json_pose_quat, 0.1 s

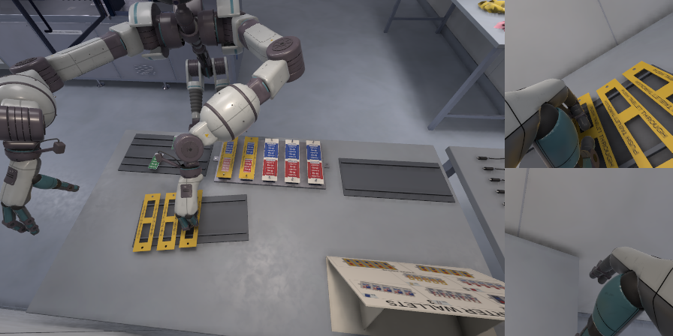R 949 -356 159, -1 0 -100, 86 -51 0, 119, tips 21 -14 152, 30 130 154, 6 130 154. L 957 15 21, 7 -1 -100, -100 4 -7, 4, tips 24 -40 133, 27 -73 136, 9 -54 87. Base. Camera 1284 214 761, -57 2 -82, 8 100 -3
{"right": {"position": [0.949, -0.356, 0.159], "rotation": [0.001, -0.868, -0.497, 0.003], "gripper": 0.119, "thumb": [0.021, -0.014, 0.152], "index": [0.030, 0.130, 0.154], "middle": [0.006, 0.130, 0.154]}, "left": {"position": [0.957, 0.015, 0.021], "rotation": [0.024, -0.691, 0.722, -0.028], "gripper": 0.004, "thumb": [0.024, -0.040, 0.133], "index": [0.027, -0.073, 0.136], "middle": [0.009, -0.054, 0.087]}, "base": [0.000, 0.000, 0.000]}

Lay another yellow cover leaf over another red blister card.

{"right": {"position": [0.948, -0.356, 0.160], "middle": [0.006, 0.130, 0.155]}, "left": {"position": [0.944, 0.036, 0.058], "rotation": [0.022, -0.690, 0.723, -0.026], "gripper": 0.002, "thumb": [0.024, -0.041, 0.133], "index": [0.027, -0.072, 0.135]}}
